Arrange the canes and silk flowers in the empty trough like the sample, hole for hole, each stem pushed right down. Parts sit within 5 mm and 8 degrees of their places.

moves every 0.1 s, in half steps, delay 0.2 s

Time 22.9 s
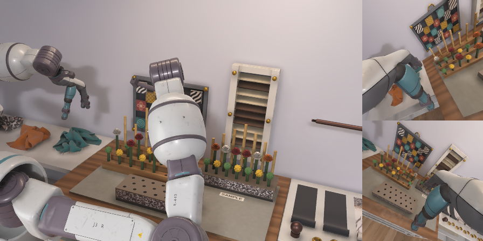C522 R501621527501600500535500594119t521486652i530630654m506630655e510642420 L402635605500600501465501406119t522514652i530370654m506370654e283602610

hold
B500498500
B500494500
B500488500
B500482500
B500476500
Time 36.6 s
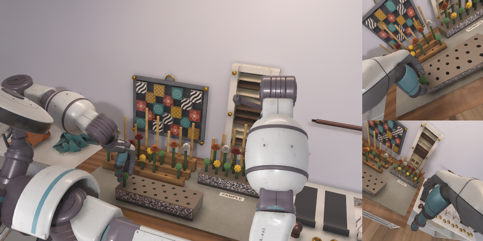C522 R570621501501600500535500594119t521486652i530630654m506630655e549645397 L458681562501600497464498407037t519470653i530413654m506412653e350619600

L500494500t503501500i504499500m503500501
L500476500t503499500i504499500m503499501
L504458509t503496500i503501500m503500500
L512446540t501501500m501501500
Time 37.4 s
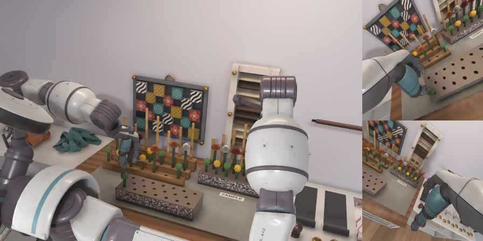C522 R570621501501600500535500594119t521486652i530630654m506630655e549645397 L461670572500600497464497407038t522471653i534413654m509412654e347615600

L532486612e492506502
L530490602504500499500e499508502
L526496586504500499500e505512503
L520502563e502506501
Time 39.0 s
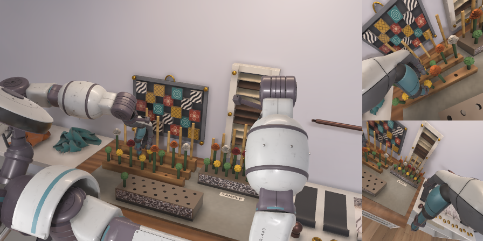C522 R570621501501600500535500594119t521486652i530630654m506630655e549645397 L470676606500600501463501407038t521472653i534413654m509412654e346621601

L500520498
hold
hold
L500500500t500495500i498502500m498503500
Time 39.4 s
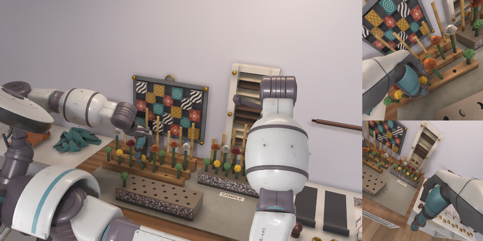C522 R570621501501600500535500594119t521486652i530630654m506630655e549645397 L470684606500600501463501407038t521472653i534413654m509412654e346626602

Lt500494500i498506499m498506498
Lt500493500
Lt500493499i499506498m499506498
Lt501493499i499506498m499505498
Lt501492499m499505498
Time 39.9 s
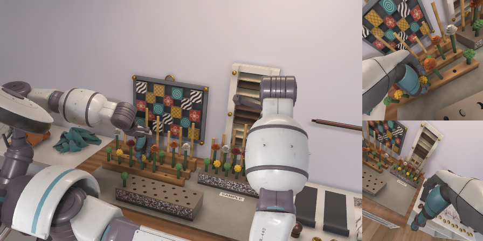C522 R570621501501600500535500594119t521486652i530630654m506630655e549645397 L470684606500600501463501407028t522466653i532418654m507417653e346626602

Lt500491499i499506499m500505498
Lt499491498i500506498m500505497
Lt499491498
Lm500505498
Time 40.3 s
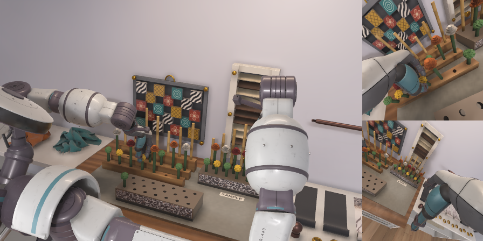C522 R570621501501600500535500594119t521486652i530630654m506630655e549645397 L470684606500600501463501407022t521463653i531420653m506422651e346626602

Li499505499
hold
L500496500
L500480500
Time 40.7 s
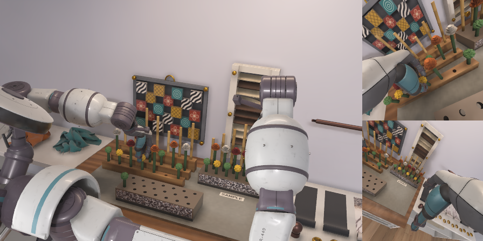C522 R570621501501600500535500594119t521486652i530630654m506630655e549645397 L470684606500600501463501407021t520463653i532420653m505423650e346626602

L500458502
L500430502e498462492
Re500498498 L500416494e500454490
L499424461e503452489
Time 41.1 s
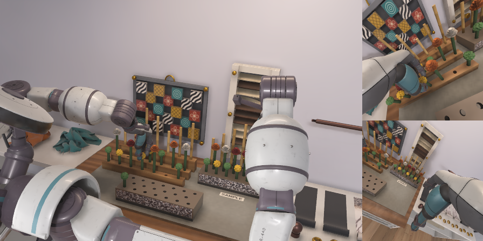C522 R570621501501600500535500594119t521486652i530630654m506630655e549645397 L470680606500600501463501407021t520463653i531420653m505423651e346624602

L498442424498500500500
L495468396496500501500
L494482386e527476491
L493494382496500501500e534476489
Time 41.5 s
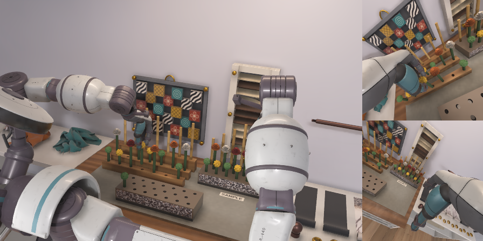C522 R570621501501600500535500594119t521486652i530630654m506630655e549645397 L470665599501600501463501407020t520463653i531421653m505423650e347615600

L493498382e539480490
L495504390494500501500e543484489
L496506400
L496510427
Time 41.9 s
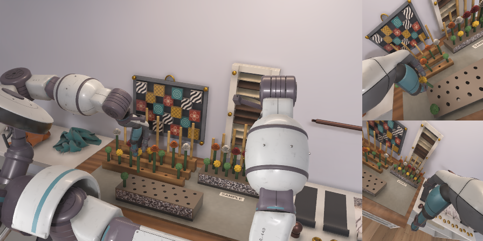C522 R570621501500600500535500594119t521486652i530630654m506630655e549645397 L469663575501600499463499407020t520463653i531421653m505423650e352611598

L497512453
L499508480
hold
hold
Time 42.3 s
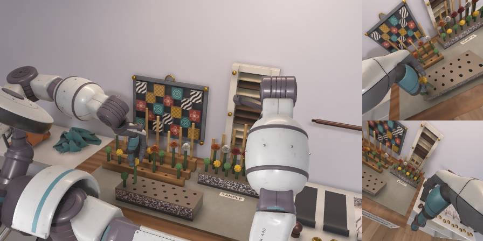C522 R570621501500600500535500594119t521486652i530630654m506630655e549645397 L468665559501600497463498407020t520463653i531421653m505423650e359609597

L500500500
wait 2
L499512502
L499522504
L499524504
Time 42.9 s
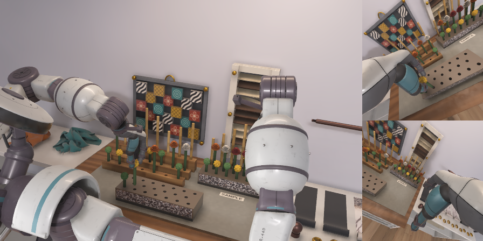C522 R570621501501600500535500594119t521486652i530630654m506630655e549645397 L468665558500600497463497407020t520463653i531421653m505423650e360609597

L500520502
L500520500e500506502
L500524500e500506502
L500528498502498500500
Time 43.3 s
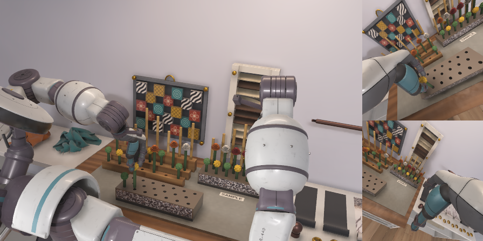C522 R570621501501600500535500594119t521486652i530630654m506630655e549645397 L468669559500600497463497407020t520463653i531421653m505423650e360612597

L499534496504498501500
L500538494504500501500
L501536496504500501500
L500528498
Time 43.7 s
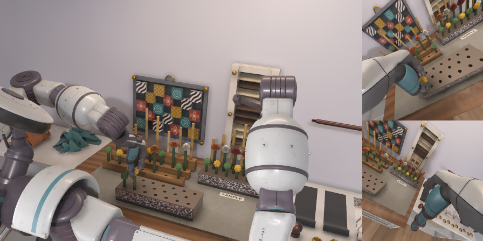C522 R570621501501600500535500594119t521486652i530630654m506630655e549645397 L468675559500600498464498407020t520463653i531421653m505423650e361614598

L500520500
L500510500
hold
hold
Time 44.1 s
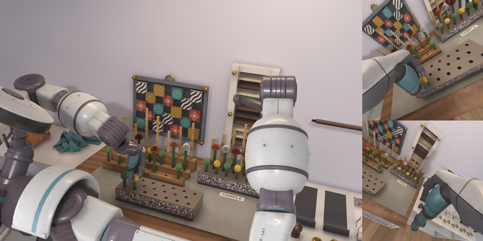C522 R570621501501600500535500594119t521486652i530630654m506630655e549645397 L468681558500600500464500407020t520463653i531421653m505423650e363617598

hold
Lt499505500i500497500m501497500
Lt499506500i499497500
Lt499506500
Lt499506500i499497499m500497499
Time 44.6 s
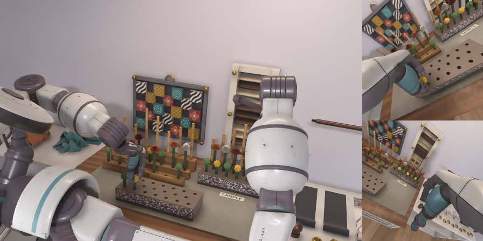C522 R570621501501600500535500594119t521486652i530630654m506630655e549645397 L468681558500600500464500407021t520464653i531420653m506423650e363617598

Li500496501m500496501
Lt500501500i500494501m500495502
Li500497501m500495502
Lt500499500i500498501m500495502
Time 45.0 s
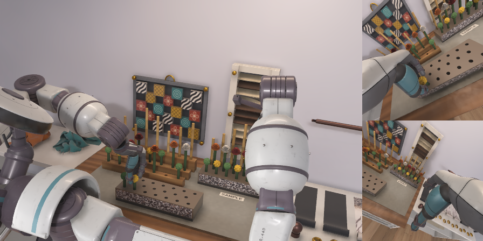C522 R570621501501600500535500594119t521486652i530630654m506630655e549645397 L468681558500600500464500407033t519471653i530416653m506419650e363617598

Lm500496502
hold
Lm500498501
hold
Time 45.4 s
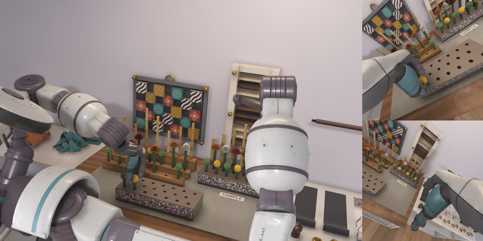C522 R570621501501600500535500594119t521486652i530630654m506630655e549645397 L468681558500600500464500407038t519471653i530412654m506412653e363617598

L500496500t503501500i504500500m503500501
L500480500i504501500m503502500e495482497
L501460506m502502500
L512442530500496500500
L523438560500490500500
L534442586500482500500e498474492
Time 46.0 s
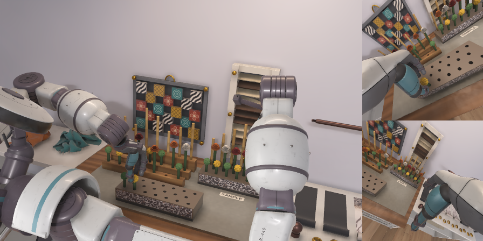C522 R570621501501600500535500594119t521486652i530630654m506630655e548645397 L468677559500600500464500407038t521472653i534413654m509412654e363614598

L537452600502476500500e508480492
L540462603502472500500e516484492
L541466605502470500500e523490492
L541470607502470500500e533492490
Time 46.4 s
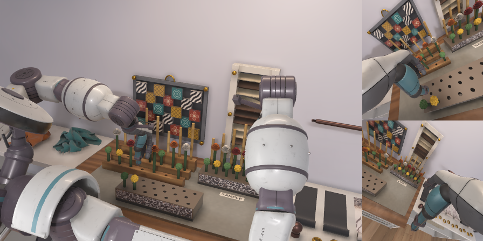C522 R570621501501600500535500594119t521486652i530630654m506630655e548645397 L474666574499600500475500403038t521472653i534413654m509413654e362610596

L541476607502468500500e538494488
L542486609502470500500e547502488
L541498607504472499500e547506488
L537518598504476499500e547514490
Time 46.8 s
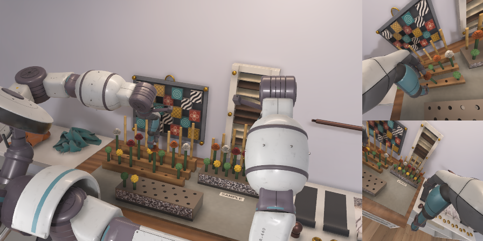C522 R570621501501600500535500594119t521486652i530630654m506630655e548645397 L482659596499600499496499400038t521472653i534413654m509413654e368608594

L530532579504482499500
L520540549504490499500
L510536522
L503524505
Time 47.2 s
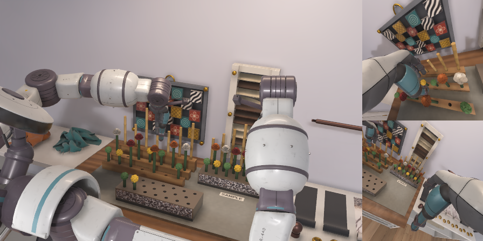C522 R570621501501600500535500594119t521486652i530630654m506630655e549645397 L489661615499600499513499401038t521472653i534413654m509413654e378611592

L500510500501500498500
hold
hold
hold
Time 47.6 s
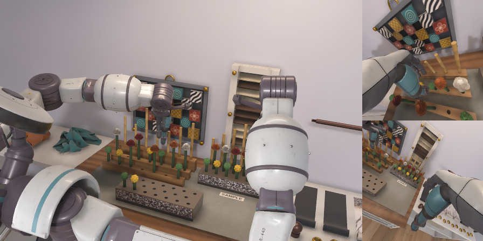C522 R570621501501600500535500594119t521486652i530630654m506630655e548645397 L490666619500600500515500401038t521472653i534413654m509413654e379614593

L500514498
L500528498
L500550498e501522506
L500562500499498502500e507526504
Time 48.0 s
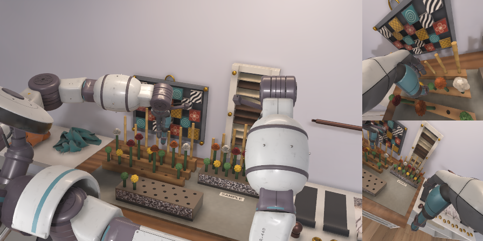C522 R570621501501600500535500594119t521486652i530630654m506630655e549645397 L490667618500600501515500401038t521472653i534413654m509413654e379614593

L500564498e505528505
L502554500500500500500e501526506
L500538500
L500524500
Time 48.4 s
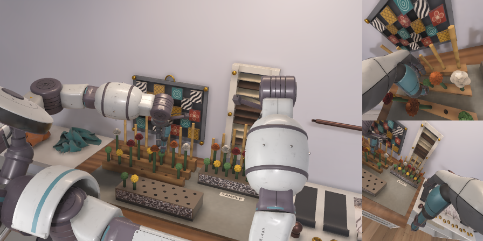C522 R570621501501600500535500594119t521486652i530630654m506630655e549645397 L490678618499600500516500401038t521472653i534413654m509413654e379620594

L498512499
hold
hold
hold
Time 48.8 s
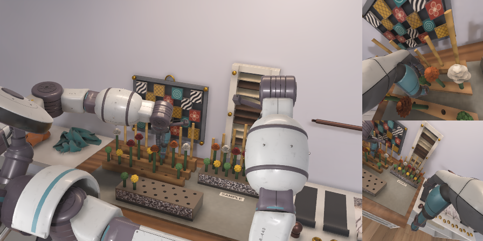C522 R570621501501600500535500594119t521486652i530630654m506630655e548645397 L490684618500600500515500401038t521472653i534413654m509413654e379623595

Lt499497501i498502501m498503501
Lt500492499i498506499m498506498
Lt500492499
Lt501491499i499506499m499506498
Lt501493500i499506499m499505498
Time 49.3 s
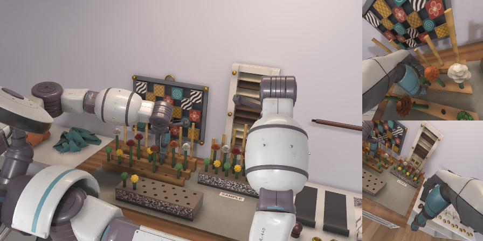C522 R570621501501600500535500594119t521486652i530630654m506630655e548645397 L490684618500600500515500401030t521467653i532417654m507417653e379623595

Lt501493499i499506498m499505498
Lt500491499m499505498
Li499504499m499505498
Lt499491498i499504499m500505497
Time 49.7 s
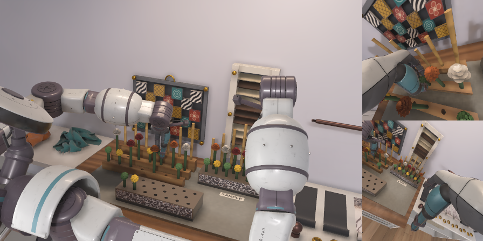C522 R570621501501600500535500594119t521486652i530630654m506630655e548645397 L490684618500600500515500401021t522462653i531420653m506422651e379623595

hold
Lt500491498m500505498
hold
L500496502
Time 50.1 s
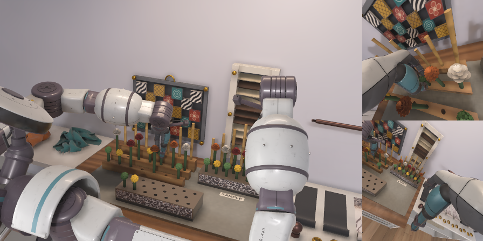C522 R570621501501600500535500594119t521486652i530630654m506630655e548645397 L490684618500600500515500401018t521461653i531420653m505423650e379623595

L500482502
L500460500
L500436500e500464492
L502418500e499452488
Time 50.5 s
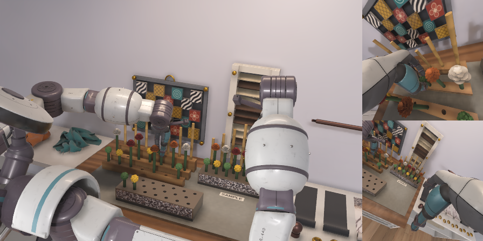C522 R570621501501600500535500594119t521486652i530630654m506630655e548645397 L490682618500600500515500401017t521460653i531420653m505424650e379622595

L502410500
L500408500
L500408498
L500406490e502452483
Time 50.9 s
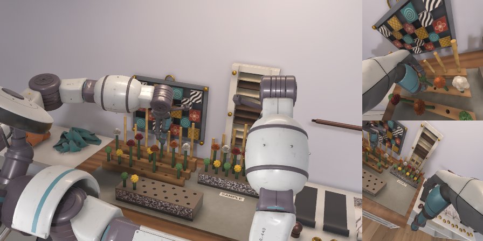C522 R570621501501600500535500594119t521486652i530630654m506630655e549645397 L490665618500600500515500401017t521460653i531421653m505424650e379614593

L498410466500504500500e498448482
L495416437500508500500e492450484
L491428414498512500500e488458486
L488440404498514500500e487464489
